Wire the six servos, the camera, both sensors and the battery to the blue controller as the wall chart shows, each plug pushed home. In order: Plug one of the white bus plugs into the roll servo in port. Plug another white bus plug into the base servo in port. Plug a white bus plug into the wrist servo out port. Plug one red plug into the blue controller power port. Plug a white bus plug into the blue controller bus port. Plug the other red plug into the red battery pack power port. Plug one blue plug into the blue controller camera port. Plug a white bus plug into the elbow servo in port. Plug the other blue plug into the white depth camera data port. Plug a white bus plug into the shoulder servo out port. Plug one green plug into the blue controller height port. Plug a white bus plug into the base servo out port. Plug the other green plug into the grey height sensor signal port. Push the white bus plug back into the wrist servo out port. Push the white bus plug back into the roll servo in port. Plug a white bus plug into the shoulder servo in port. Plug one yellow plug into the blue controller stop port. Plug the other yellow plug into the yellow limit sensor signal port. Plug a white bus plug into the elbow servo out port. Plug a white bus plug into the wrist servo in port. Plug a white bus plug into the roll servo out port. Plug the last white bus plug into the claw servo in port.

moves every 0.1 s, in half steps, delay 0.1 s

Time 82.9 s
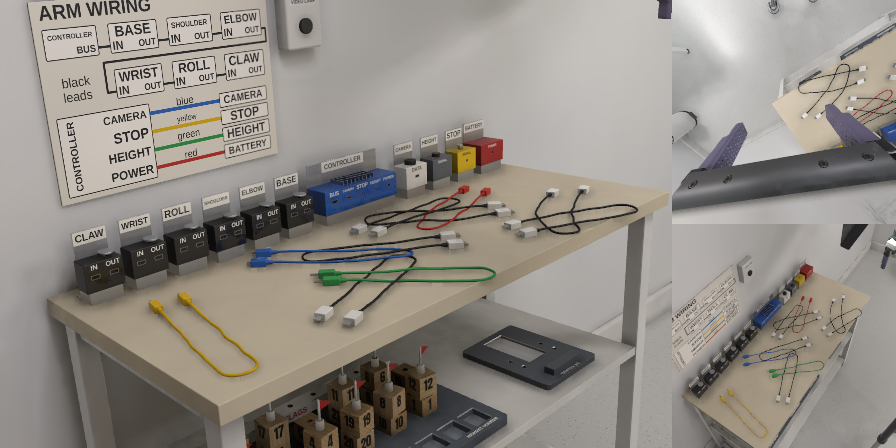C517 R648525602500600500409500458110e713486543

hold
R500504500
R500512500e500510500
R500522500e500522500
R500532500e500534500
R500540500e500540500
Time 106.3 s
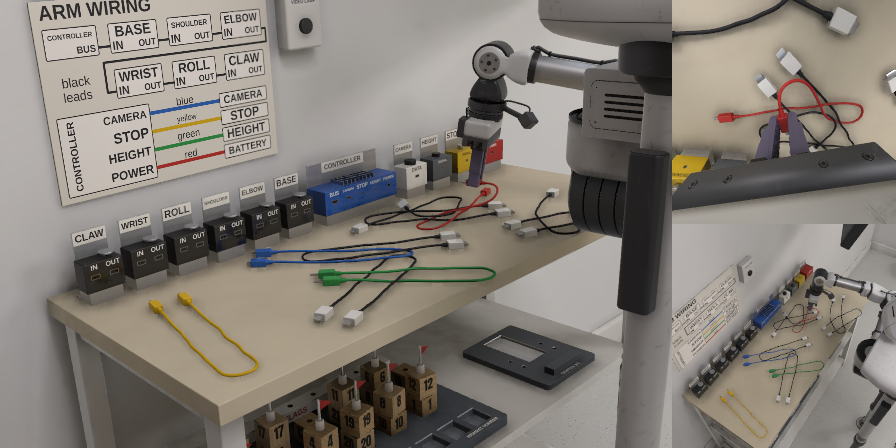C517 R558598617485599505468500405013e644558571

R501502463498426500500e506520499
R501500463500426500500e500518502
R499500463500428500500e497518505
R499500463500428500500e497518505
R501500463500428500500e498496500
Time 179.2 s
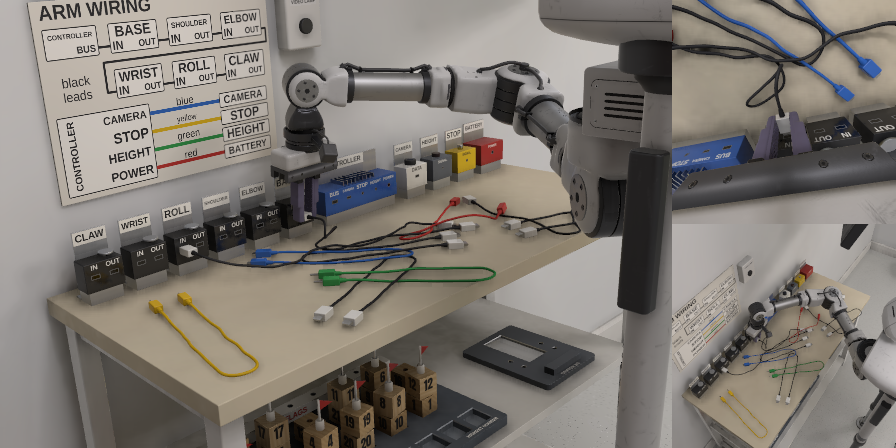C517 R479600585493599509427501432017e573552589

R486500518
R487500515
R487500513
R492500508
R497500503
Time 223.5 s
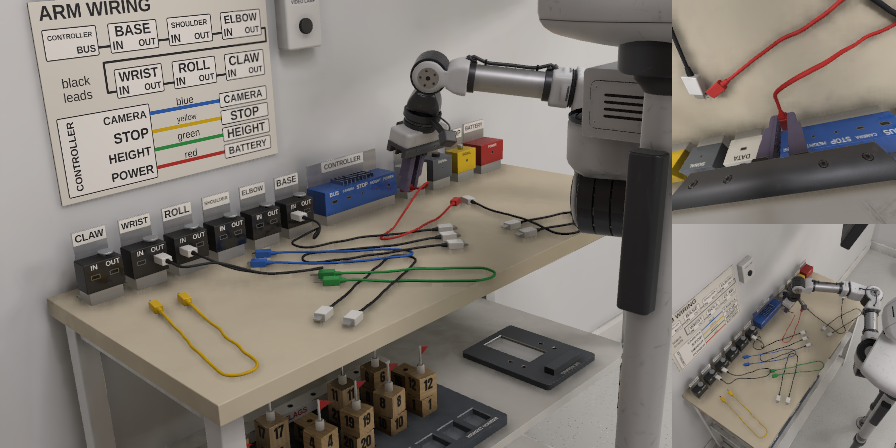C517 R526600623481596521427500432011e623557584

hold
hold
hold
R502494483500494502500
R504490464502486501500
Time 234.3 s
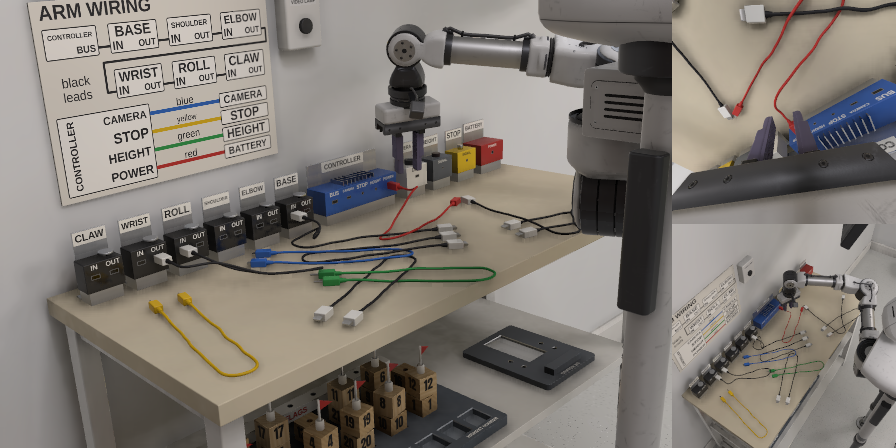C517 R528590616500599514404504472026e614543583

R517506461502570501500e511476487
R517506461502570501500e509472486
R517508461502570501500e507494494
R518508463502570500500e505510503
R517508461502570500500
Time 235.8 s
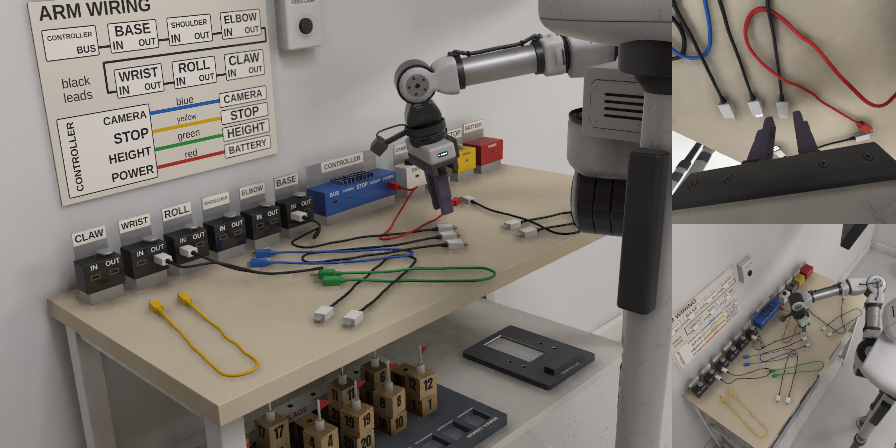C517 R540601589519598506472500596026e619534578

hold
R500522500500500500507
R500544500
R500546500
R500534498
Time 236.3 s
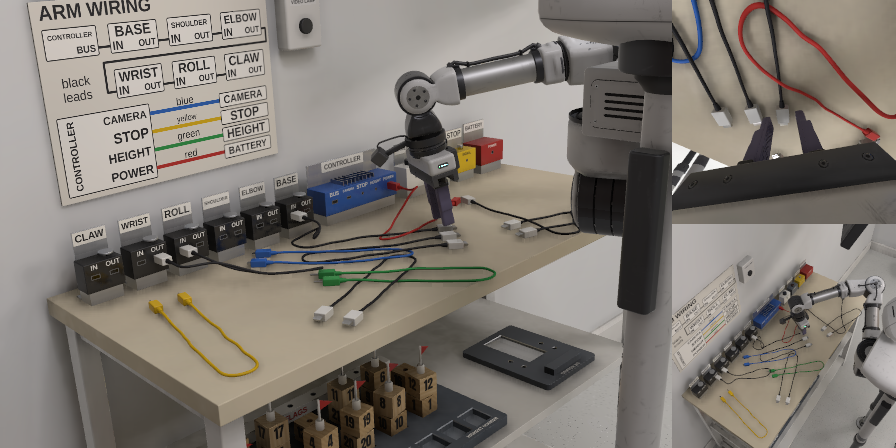C517 R540607589519598506472500596033e619537579

R500518498
R500506500
hold
hold
R500502500500500500467
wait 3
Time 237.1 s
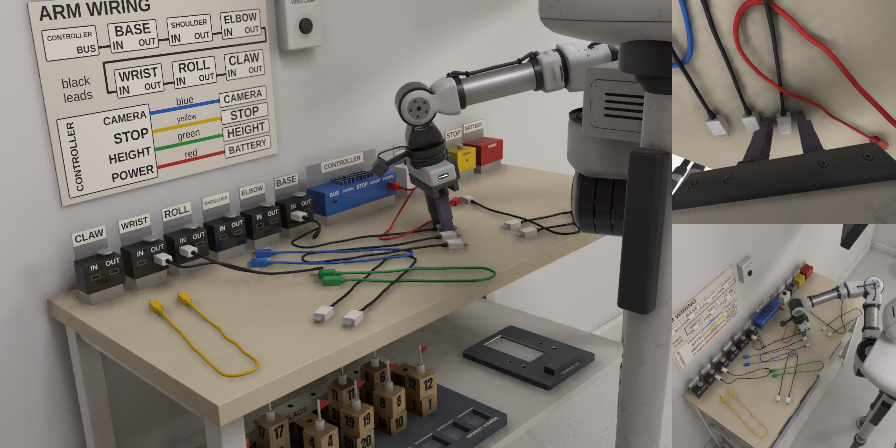C517 R540610588519598506472500596033e619539580

hold
hold
R500488502
R500464502500496500500
R510440506500486500500e514472480
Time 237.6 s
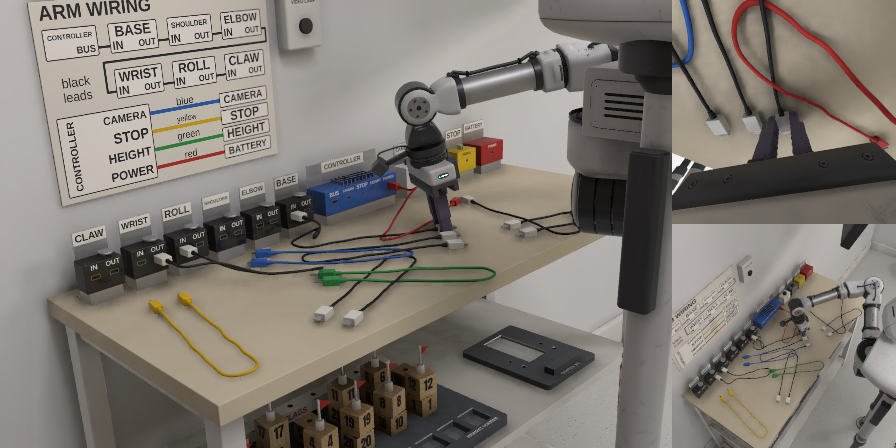C517 R540609588519598506472500596017e619539580

R526426514500474500500
R548436528500462498500
R568464541500452498500
R578488551500446500500e580526464
R583498552500442500500e581532460
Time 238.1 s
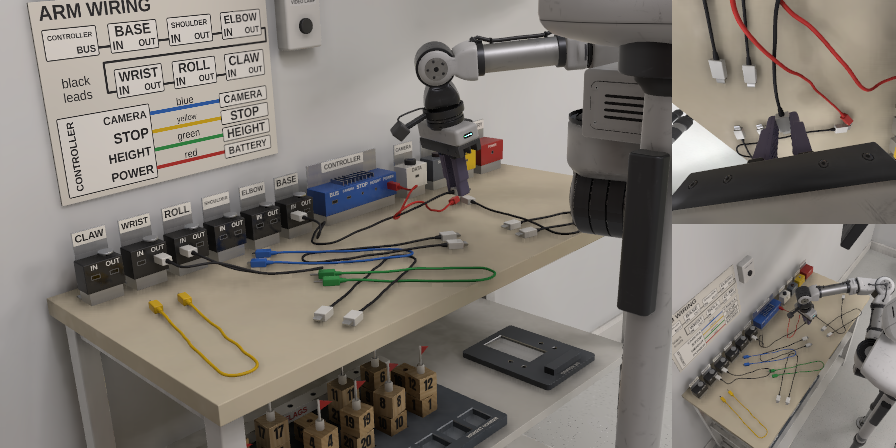C517 R550594595517598511445500584017e629536573

R554500547500438498500e554536477
R507502535500434498500e516530500
R459502518500432500500e484520520
R426500499500432500500e463514534
R409500489502432500500e448512541
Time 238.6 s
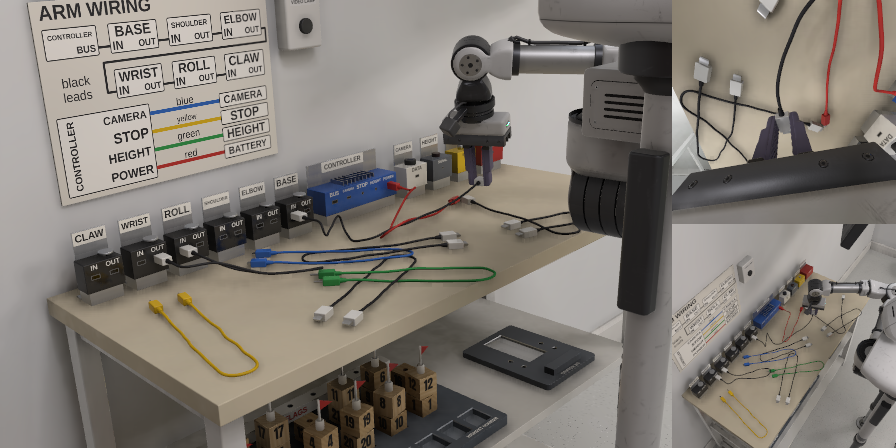C517 R557594605508598518408500539017e640544570

R404502484500432500500e444514542
R404502484500434502500e441514539
R404502484500436502500e439516537
R406500484500440500500e435516536
R406500484500442500500e432514533
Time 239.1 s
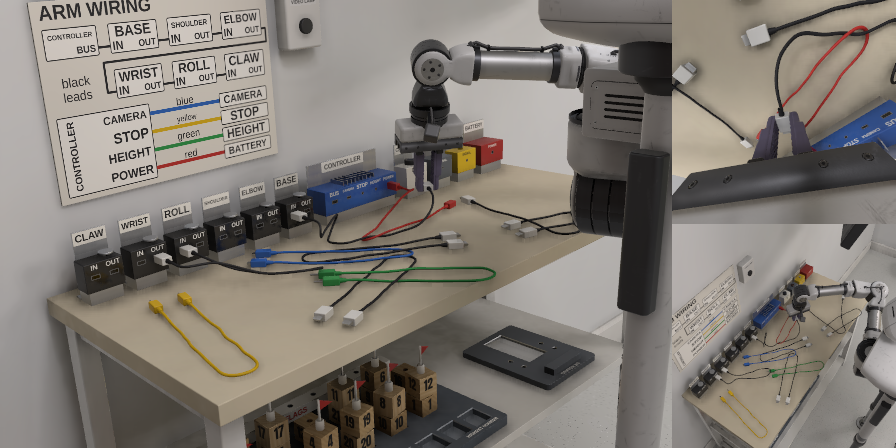C517 R531594601495598520403500476017e624548581

R404502484500448502500e427510528
R404504484500454502500e424508525
R415514490500464500500e431512521
R435532501500478500500e447522517
R455534511500490502500e464520511
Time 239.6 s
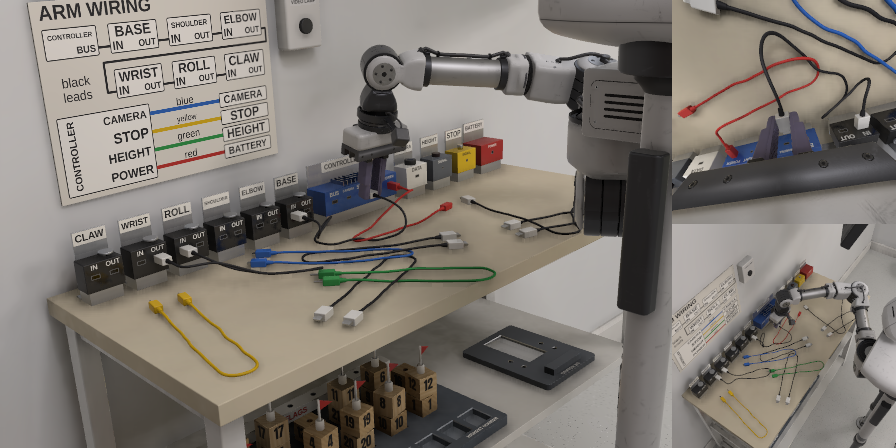C517 R506596597487598515424500435017e603550589

R471520517500496502500e477510506
R485506516
R496502507
hold
R500500500
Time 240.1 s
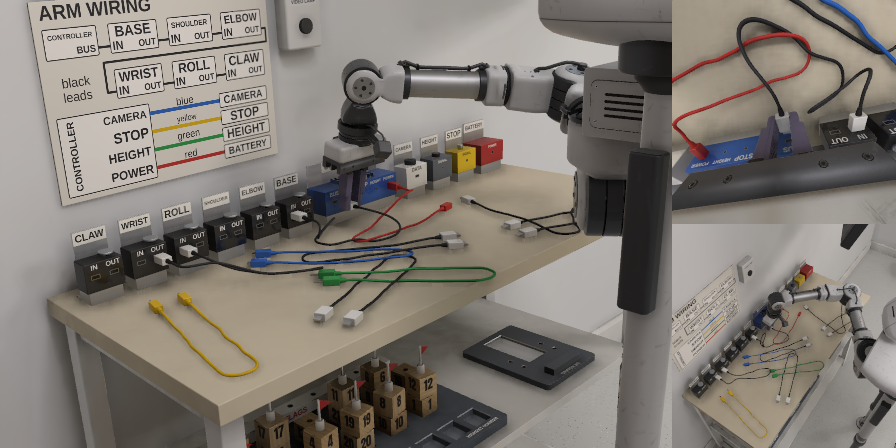C517 R499601600486598515427500431017e597553590

hold
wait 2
R493500506
R489500513498502500500
R489500513
R492500508
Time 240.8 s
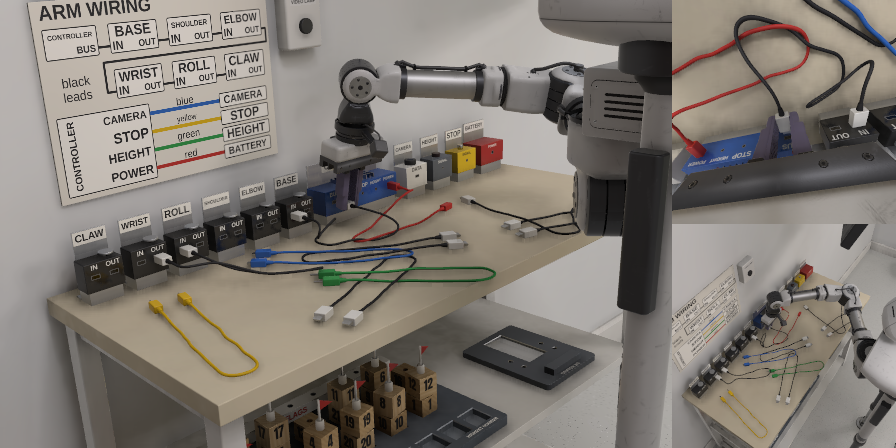C517 R497601602486598514426499432017e596554590

R491500506
R492500510
R487500515
R484500518
R485500516
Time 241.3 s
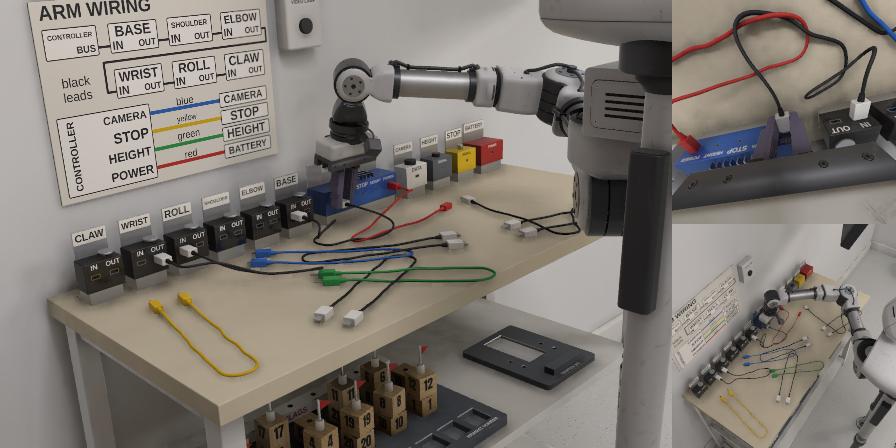C517 R495601604487598513427499432017e593554591

R491500513
R495500505
R500500500
hold
hold
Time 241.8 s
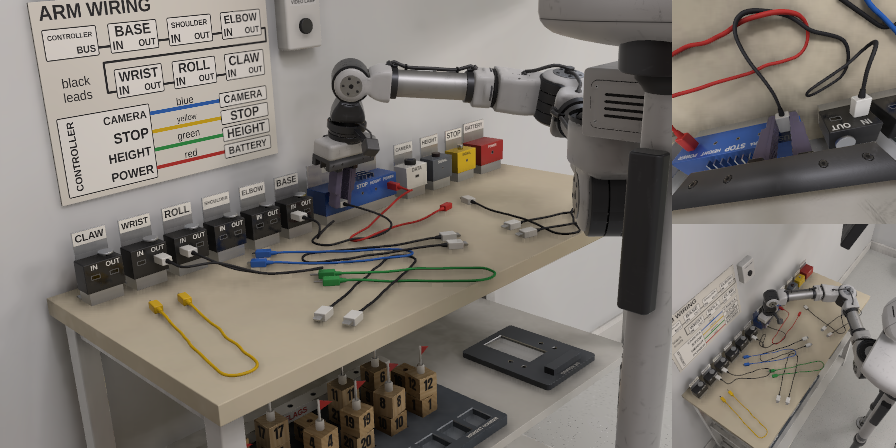C517 R494601605486598514427499432017e592555591

R500500500500500500510
R500500500500500500509
hold
hold
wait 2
R502496500
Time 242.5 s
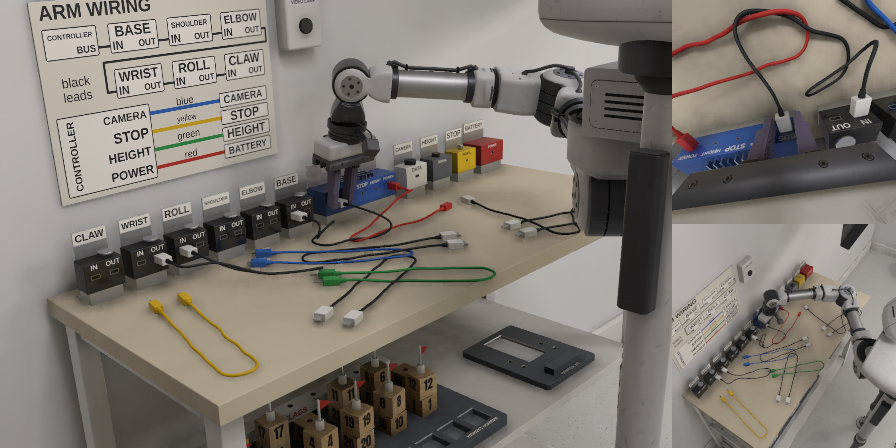C517 R494601605486598514427499432026e592555591

R505474497e503478495
R509450494
R524444496
R542452504500502500500
R564472519500508500500
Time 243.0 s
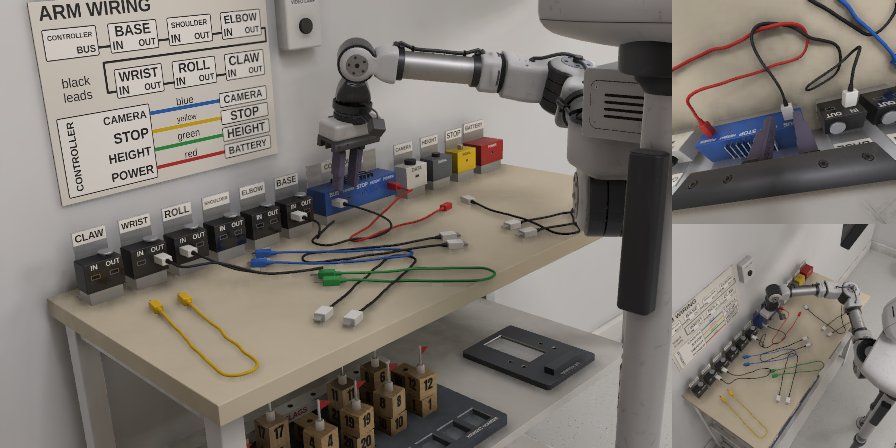C517 R498591604486598514426499432026e594550590

R582492532500512498500e571498487
R589504538498512499500e576504484
R589510538500514500500e574510482
R587512539500516500500e571514481
R588512540500516500500e567510478
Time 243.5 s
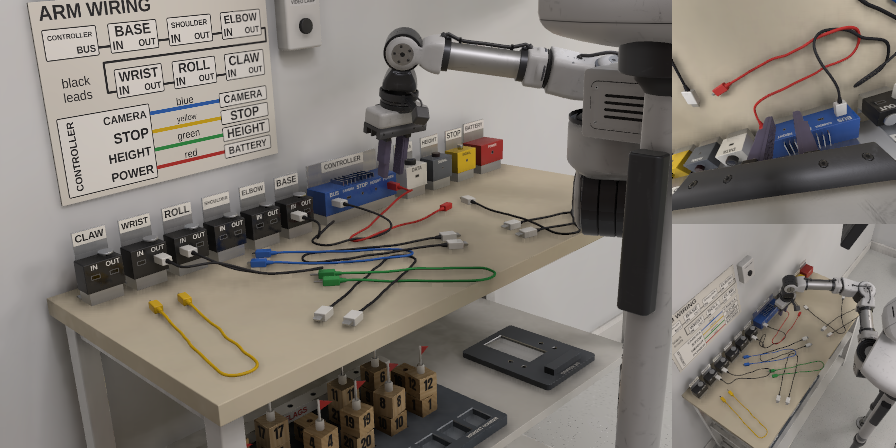C517 R521590613488598516419499441026e613550586

R588512540500516498500e562512477
R589512538500516498500e559508473
R587512539500516500500
R587514539502514500500
R578522535501512498500
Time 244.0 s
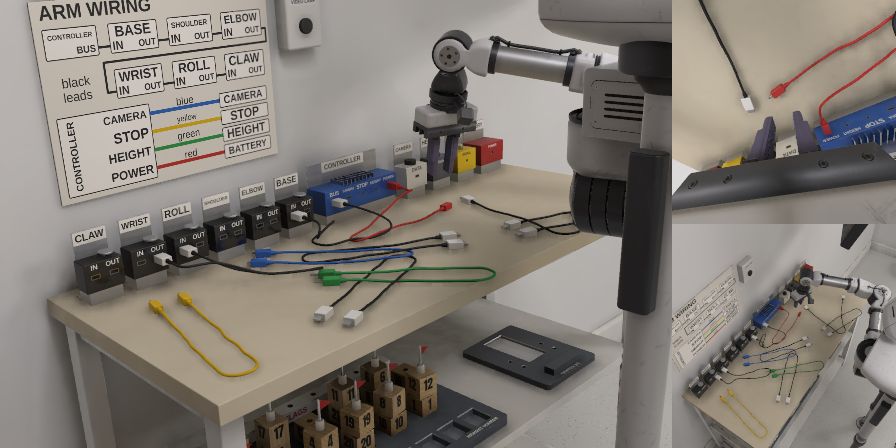C517 R545593624490598517411499454026e630553579

R567530529500508498500e536516479
R542534521500506500500e525516486
R521530509e515514492
R506520501
hold
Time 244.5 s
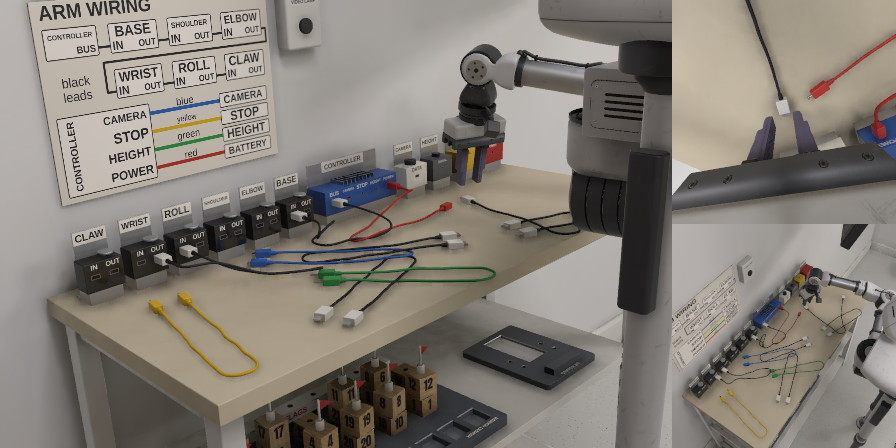C517 R557601630492598518409500459026e639558575

hold
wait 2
R498522500504498501503
R498542500507498502500
R500544500507500502500
R500534500
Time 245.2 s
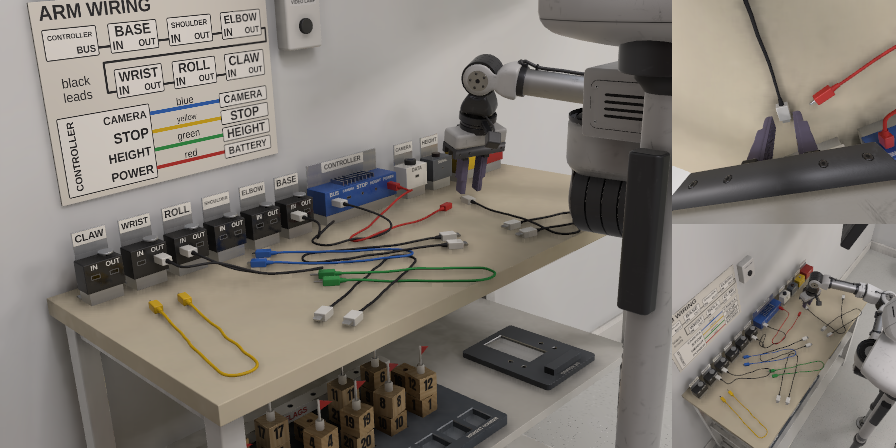C517 R557606630491597521409500459026e641562574

R500518498
R500506500
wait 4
R500502500500500500471
hold
hold
hold
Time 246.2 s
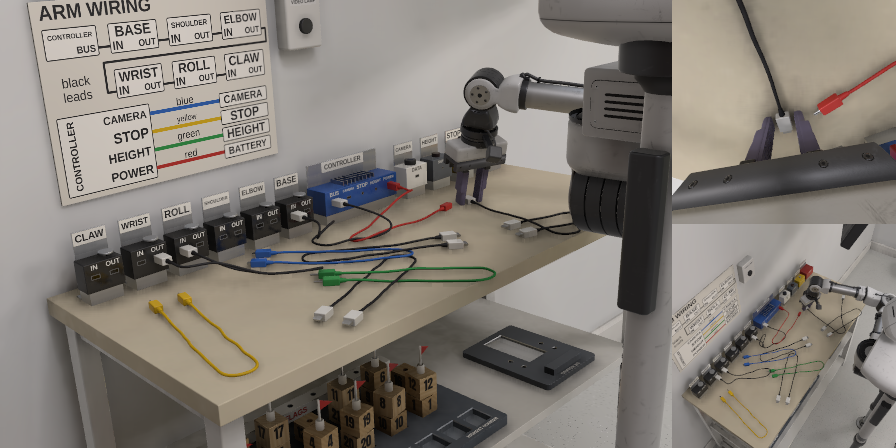C517 R557610630490597522409500459029e642565574

hold
hold
hold
hold
R502490500
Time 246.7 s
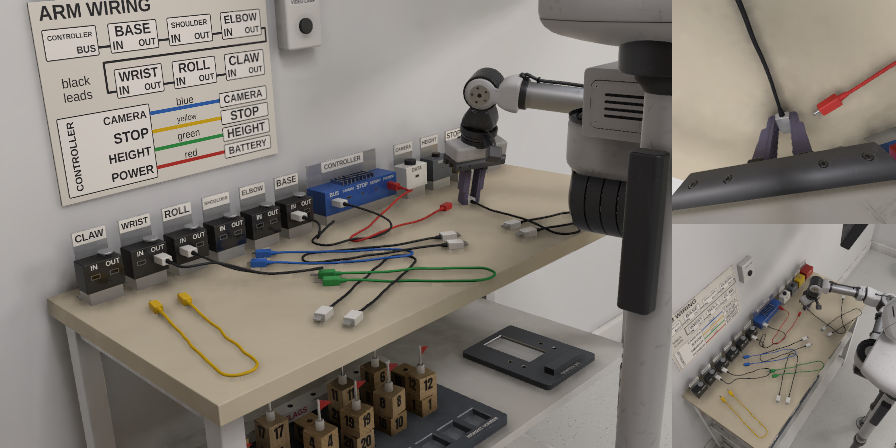C517 R557610630490597522409500459017e642565574

R504468499500504500500e500480498
R518450500500514500500e508468490
R545446499500528500500e518462479
R568458500500542500500
R582478501500552500500
